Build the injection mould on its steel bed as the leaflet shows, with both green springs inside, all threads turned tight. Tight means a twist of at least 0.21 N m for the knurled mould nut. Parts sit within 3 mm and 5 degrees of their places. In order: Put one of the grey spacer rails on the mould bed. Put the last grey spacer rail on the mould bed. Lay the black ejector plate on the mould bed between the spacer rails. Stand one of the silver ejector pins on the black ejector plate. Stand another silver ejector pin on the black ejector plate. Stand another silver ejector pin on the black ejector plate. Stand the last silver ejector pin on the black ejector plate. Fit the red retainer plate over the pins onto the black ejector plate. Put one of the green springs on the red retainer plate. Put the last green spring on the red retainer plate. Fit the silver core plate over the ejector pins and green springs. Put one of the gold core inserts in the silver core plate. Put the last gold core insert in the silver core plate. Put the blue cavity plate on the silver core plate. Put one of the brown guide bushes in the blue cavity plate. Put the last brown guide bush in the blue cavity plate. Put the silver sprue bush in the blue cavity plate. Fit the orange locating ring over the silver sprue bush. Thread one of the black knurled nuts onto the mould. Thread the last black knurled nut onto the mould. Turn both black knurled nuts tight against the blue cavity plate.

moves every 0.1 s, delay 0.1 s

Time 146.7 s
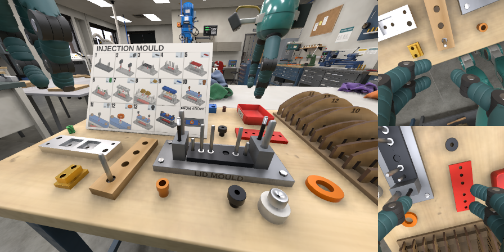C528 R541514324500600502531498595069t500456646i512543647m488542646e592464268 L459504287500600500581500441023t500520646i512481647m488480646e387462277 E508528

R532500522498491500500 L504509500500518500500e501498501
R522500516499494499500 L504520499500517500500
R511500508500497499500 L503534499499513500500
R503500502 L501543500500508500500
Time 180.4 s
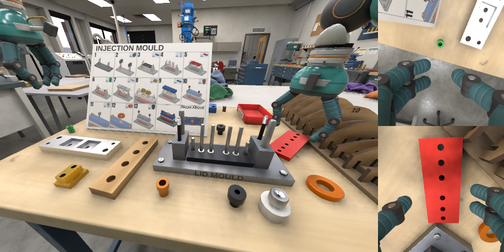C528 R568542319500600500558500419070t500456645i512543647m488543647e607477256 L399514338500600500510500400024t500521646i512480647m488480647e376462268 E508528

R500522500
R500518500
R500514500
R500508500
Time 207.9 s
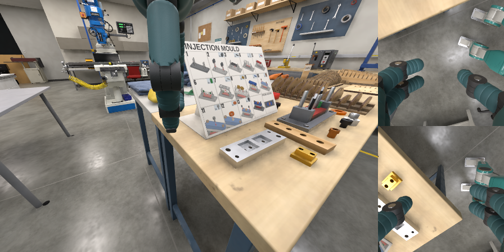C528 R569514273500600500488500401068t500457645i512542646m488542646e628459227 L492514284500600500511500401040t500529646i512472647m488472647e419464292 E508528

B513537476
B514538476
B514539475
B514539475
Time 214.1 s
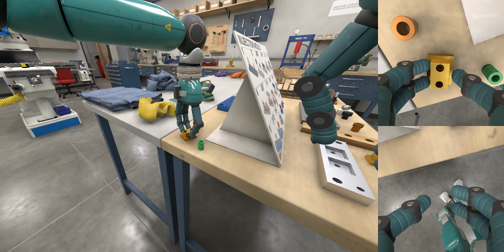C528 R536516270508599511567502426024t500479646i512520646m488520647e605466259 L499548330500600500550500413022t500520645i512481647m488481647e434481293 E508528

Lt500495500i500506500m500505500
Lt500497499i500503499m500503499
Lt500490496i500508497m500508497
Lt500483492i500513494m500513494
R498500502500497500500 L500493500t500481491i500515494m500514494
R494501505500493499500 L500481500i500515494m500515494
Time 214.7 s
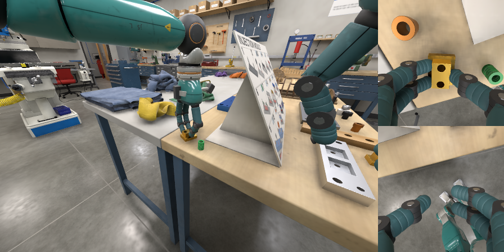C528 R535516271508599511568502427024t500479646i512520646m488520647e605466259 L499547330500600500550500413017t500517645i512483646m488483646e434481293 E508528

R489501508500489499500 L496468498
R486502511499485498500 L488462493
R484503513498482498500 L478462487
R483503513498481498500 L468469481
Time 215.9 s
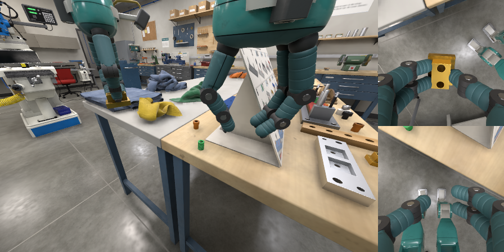C528 R515520287509599511600492497024t500479646i512520646m488520647e584468272 L459512307500600501550501413016t500517645i512483646m488483646e390462280 E508528

R485503514499481498500 L484491491
R486504516499481498500 L493495497
R488508518499481498500
R490510521499481498500
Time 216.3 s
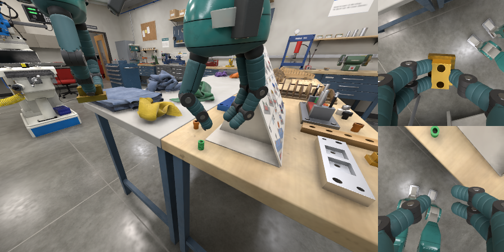C528 R509522294509599511596489526024t500479646i512520646m488520647e577469274 L455510304500600501550500414016t500517645i512483646m488483646e386460276 E508528

R493512524499481498500 L501500500
R496515526499481498500
R499517528499481498500
R502519530499482498500
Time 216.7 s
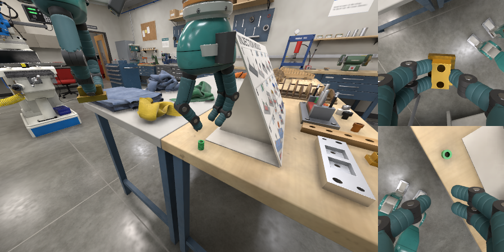C528 R507528305509599511584487552024t500479646i512520646m488520647e573471275 L455510304500600500550500413016t500517645i512483646m488483646e386460277 E508528

R503518528499484499500
R503515522500488499500
R502509514501492499500
R501504505
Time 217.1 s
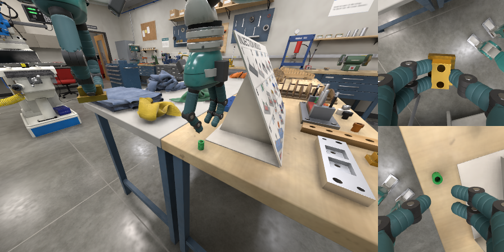C528 R508534315509599511573486567024t500479646i512520646m488520647e570473276 L455510304500600500550500413016t500517645i512483646m488483646e386460277 E508528

R500501501
hold
hold
R499509499
R499519499
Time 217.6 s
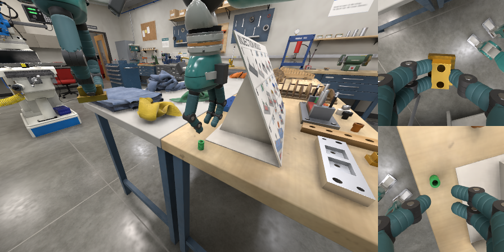C528 R508535315508599512572486567024t500479646i512520646m488520647e570474276 L455510304500600500550500413016t500517645i512483646m488483646e386460277 E508528

R499525500
R499524500
R500519500
R500515500
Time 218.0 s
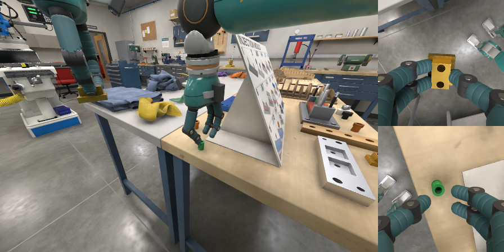C528 R507545315509599512572486567024t500479646i512520646m488520647e569479275 L455510304500600500550500414016t500517645i512483646m488483646e386460277 E508528

R500508500
hold
R500500500
hold
Rt500506500i500497501m500505500
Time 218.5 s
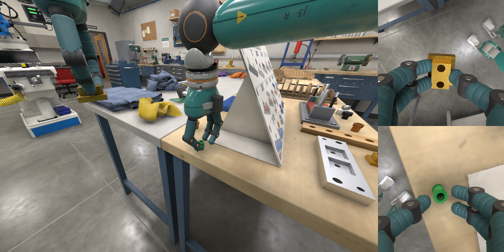C528 R507548315509599512572486567024t500479646i512520646m488520647e569481275 L455510304500600500550500413016t500517645i512483646m488483646e386460277 E508528

hold
Rt500506500i500497501m500505500
Ri500495500m500505500
Ri500495500m500505500
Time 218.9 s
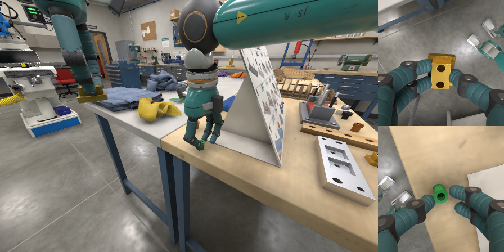C528 R507548315509599512572486567019t500485646i512517647m488525647e569481275 L455510304500600500550500414016t500517645i512483646m488483646e386460277 E508528

Ri500494499m500505500
Ri500494499m500504500
Ri500493498
Rt500502499
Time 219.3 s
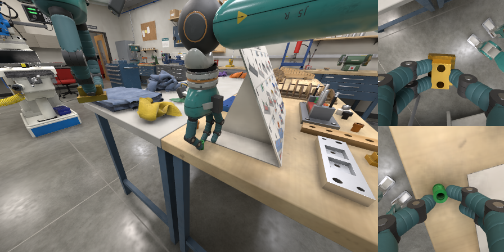C528 R507548315509599512572486567020t500485646i512513647m488530647e569480275 L455510304500600500550500414016t500517645i512483646m488483646e386460277 E508528

hold
Rt500504499
Rt500505498
Rt500506498
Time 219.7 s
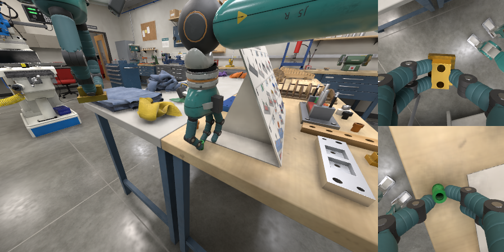C528 R507548315509599512572486567019t500485646i512512647m488531647e569480275 L455510304500600500550500414016t500517645i512483646m488483646e386460277 E508528

R500498500 L500499500500499500500
R500488499 L500499500500496500500
R499477498 L500499500500493500500
R496469491 L500499500500489500500
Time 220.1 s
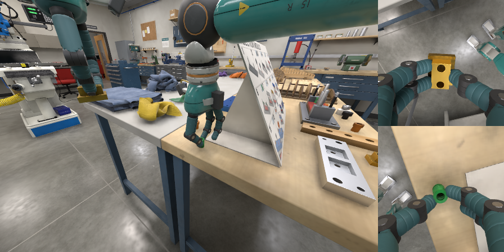C528 R507543315508599512572486567019t500486645i512513647m488531647e569478275 L455510304500600500555500416016t500517645i512483646m488483646e386460277 E508528

R494465482499500500500 L500500500500485500500
R494463473499498500500 L500500500500484500500
R496465467498496500500 L500500500500483500500
R503469462496492501500 L500499499500483500500
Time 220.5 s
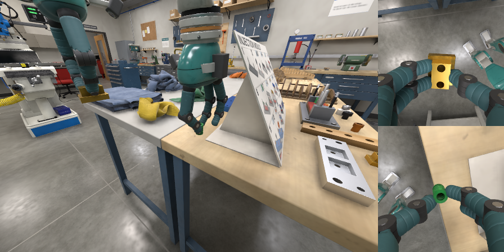C528 R505528304508599511570487570019t500486645i512513647m488531647e572470275 L455510305500600500573500432016t500517645i512483646m488483646e386460277 E508528

R510473460495487501500 L500499499500484500500
R516477460495485502500 L500499500500484500500
R518480461495484502500 L500500500500483500500
R519483464494484502500 L500500500500484500500
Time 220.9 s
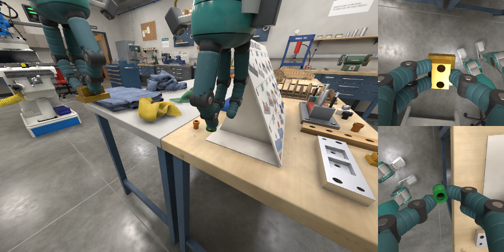C528 R511517287503600506555493583019t500486645i512513647m488531647e582465272 L455510304500600500588500452016t500517645i512483646m488483646e386460276 E508528

R518485468495485502500 L500499500500485500500
R514489475496488502500 L500499500500488500500
R510492482497491501500 L500499500500492500500
R505496491 L500500500500496500500
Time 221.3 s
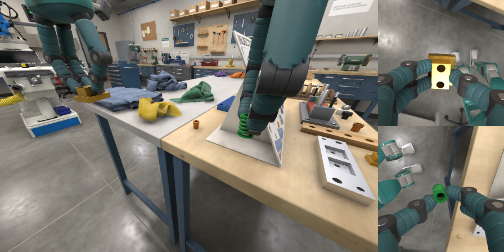C528 R517512276500600501539499592019t500486645i512513647m488531647e590464268 L455510304500600500595500468016t500517645i512483646m488483646e386459276 E508528

R502499497
R500501499499500500500
R500500500
hold
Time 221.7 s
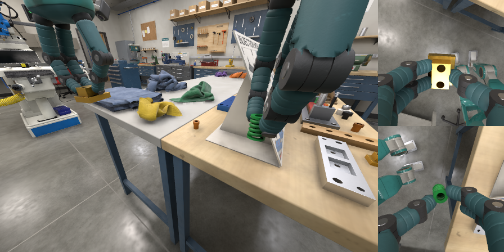C528 R517512275500600500538500593019t500486645i512513647m488531647e591464268 L455510304500600500595500469016t500517645i512483646m488483646e386459276 E508528

B500499501
B499497503
B497493506
B496490508
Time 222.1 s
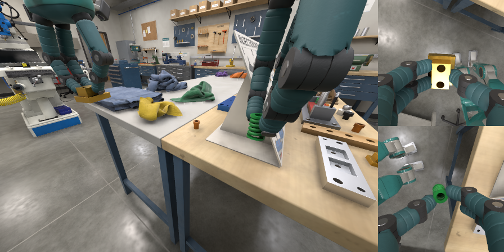C528 R517512275500600500538500593019t500486645i512513647m488531647e591463268 L455510304500600500595500469016t500517645i512483646m488483646e386459276 E508528

B495488510
B494485512
B493483515
B492480517
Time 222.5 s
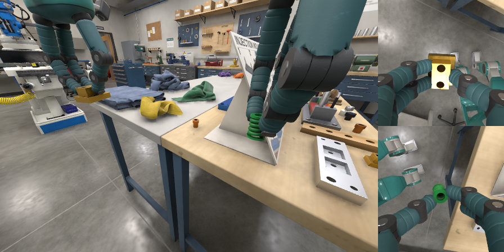C528 R517512275500600500538500593019t500486645i512513647m488531647e591464268 L455510304500600500595500469016t500517645i512483646m488483646e386459276 E508528

B491478519
B490476521
B489473523
B488471524
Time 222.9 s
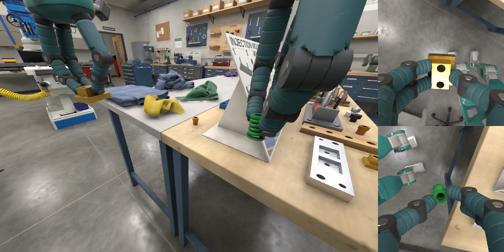C528 R517512275500600500538500593019t500486645i512513647m488531647e591464268 L455510304500600500595500469016t500517645i512483646m488483646e386460276 E508528

B488469526
B488468528
B487466530
B486465530
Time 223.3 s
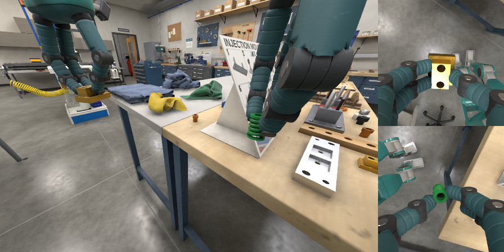C528 R517512275500600500538500593019t500486645i512513647m488531647e591463268 L455510304500600500595500469016t500517645i512483646m488483646e386459276 E508528

B485464531
B485462532
B485460533
B485460534
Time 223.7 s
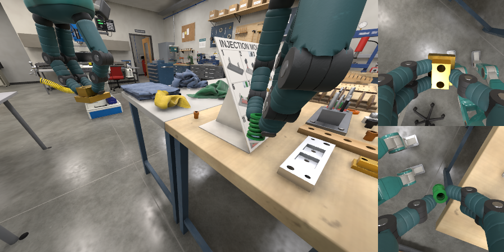C528 R517512275500600500538500593019t500486645i512513647m488531647e591464268 L455510304500600500595500469016t500517645i512483646m488483646e386460276 E508528

B485460535
B484460535
B484459535
B484459534
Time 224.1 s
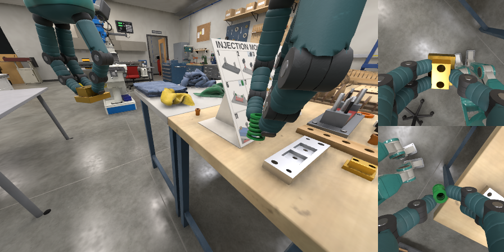C528 R517512275500600500538500593019t500486645i512513647m488531647e591464268 L455510304500600500595500469016t500517645i512483646m488483646e386460276 E508528

B485460534
B485460534
B485460534
B485462533
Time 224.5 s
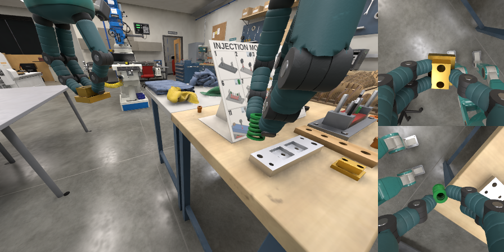C528 R517512275500600500538500593018t500486645i512513647m488531647e591464268 L455510304500600500595500469016t500517645i512483646m488483646e386460276 E508528

B485463532
B485463531
B486464530
B487467529
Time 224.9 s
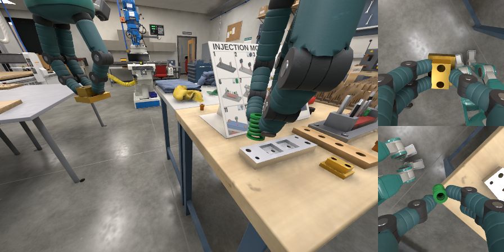C528 R517512275500600500538500593018t500486645i512513647m488531647e591464268 L455510304500600500595500469016t500517645i512483646m488483646e386460277 E508528

B488468527
B488470526
B489472524
B489474522
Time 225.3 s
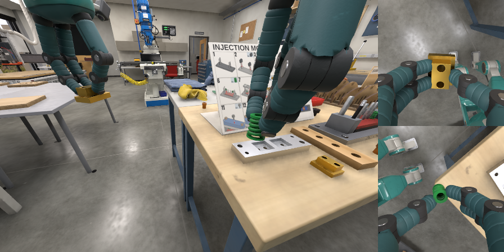C528 R517512275500600500538500593018t500486645i512513647m488531647e591464268 L455510304500600500595500469016t500517645i512483646m488483646e386460277 E508528

B490476521
B491478519
B492481517
B493483514
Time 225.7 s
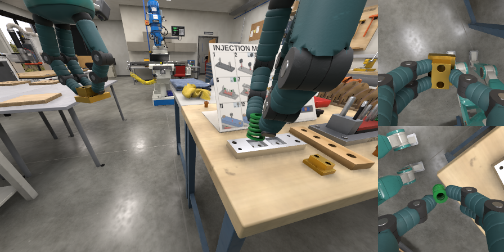C528 R517512275500600500538500593018t500486645i512513647m488531647e591464268 L455510304500600500595500469016t500517645i512483646m488483646e386459276 E508528

B494486512
B495488510
B497491508
B498494505
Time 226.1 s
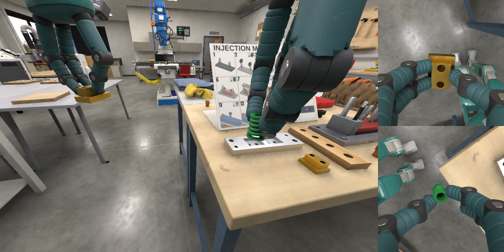C528 R517512275500600500538500593018t500486645i512513647m488531647e591464268 L455510304500600500595500469016t500517645i512483646m488483646e386460277 E508528

B499497503
hold
B500497501
B501494502
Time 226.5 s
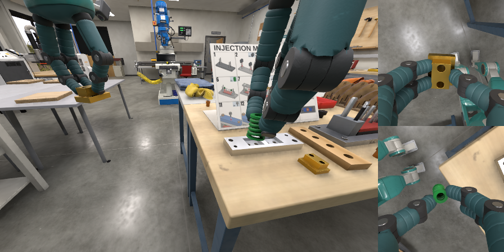C528 R517512275500600500538500593018t500486645i512513647m488531647e591464268 L455510304500600500595500469016t500517645i512483646m488483646e386459276 E508528

B502491503
B503489504
B504486505
B504483507
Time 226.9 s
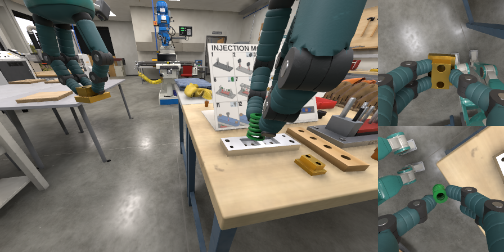C528 R517512275500600500538500593018t500486645i512513647m488531647e591464268 L455510304500600500595500469016t500517645i512483646m488483646e386460276 E508528

L501499500 B505480508
B506477508
B507475509
B507473510
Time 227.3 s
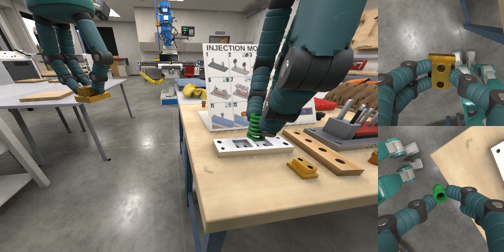C528 R517512275500600500538500593018t500486645i512513647m488531647e591464268 L455510304500600500595500469016t500517645i512483646m488483646e386459277 E508528

B507471511
B508469512
B509467513
B509466513
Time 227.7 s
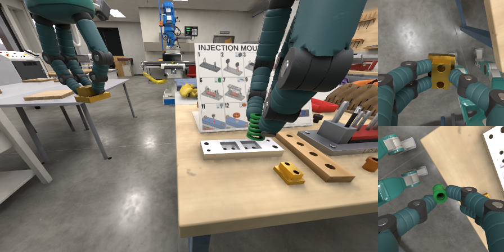C528 R517512275500600500538500593018t500486645i512513647m488531647e591464268 L455510304500600500595500469016t500517645i512483646m488483646e386460277 E508528

B509465513
B510463514
B510462515
B510461515
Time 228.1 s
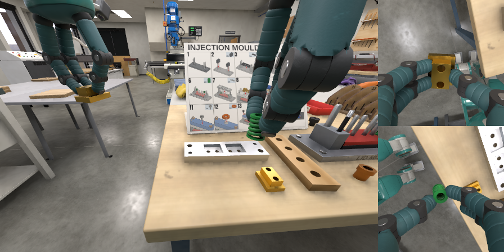C528 R517512275500600500538500593018t500486645i512513647m488531647e591464268 L455510304500600500595500469016t500517645i512483646m488483646e386459277 E508528

B511461514
B511460515
B510461515
B510461515
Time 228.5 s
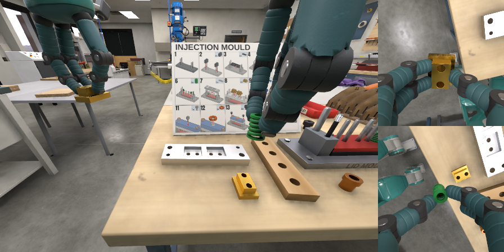C528 R517512275500600500538500593018t500486645i512513647m488531647e591464268 L455510304500600500595500469016t500517645i512483646m488483646e386459276 E508528

B511461515
B511461515
B510462514
B509464514
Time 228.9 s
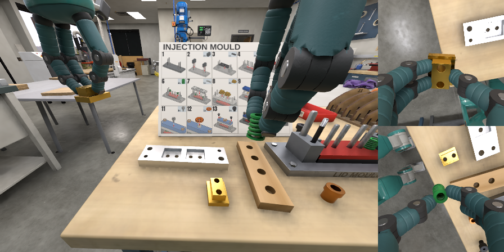C528 R517512275500600500538500593018t500486645i512513647m488531647e591463268 L455510304500600500595500469016t500517645i512483646m488483646e386459276 E508528

B509465513
B509466513
B509467512
B508470511
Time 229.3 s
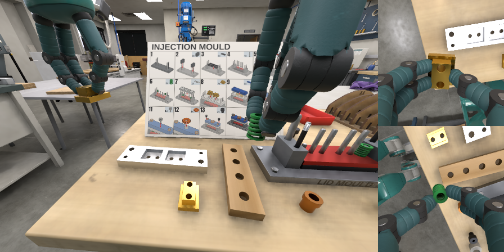C528 R517512275500600500538500593018t500486645i512513647m488531647e591464268 L455510304500600500595500469016t500517645i512483646m488483646e386459276 E508528

B507472511
B507474510
B506476509
B506479508
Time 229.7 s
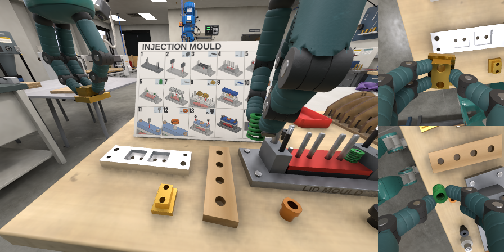C528 R517512275500600500538500593018t500486645i512513647m488531647e591464268 L455510304500600500595500469016t500517645i512483646m488483646e386459276 E508528

B505481507
B504484506
B503487505
B502490504
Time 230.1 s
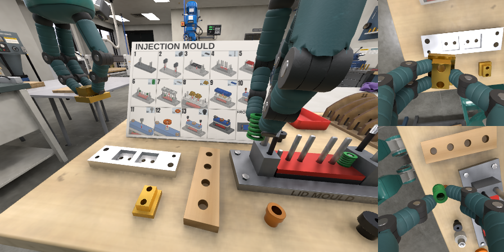C528 R517512275500600500538500593018t500486645i512513647m488531647e591464268 L455510304500600500595500469016t500517645i512483646m488483646e386459276 E508528

B502493503
B501496502
hold
hold
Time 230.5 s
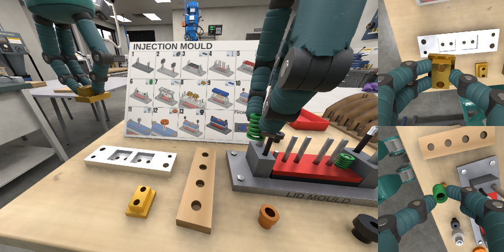C528 R517512275500600500538500593018t500486645i512513647m488531647e591464268 L455510304500600500595500469016t500517645i512483646m488483646e386459276 E508528

E499500
E488498
E462494
E429487
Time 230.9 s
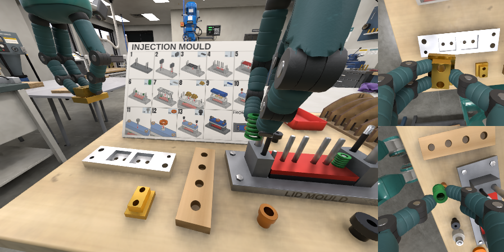C528 R515512276500600500533500594018t500486645i512513647m488531647e589464273 L451510302500600500597500474016t500517645i512483646m488483646e384460271 E505527

E399482
E381479
E381479
E399482
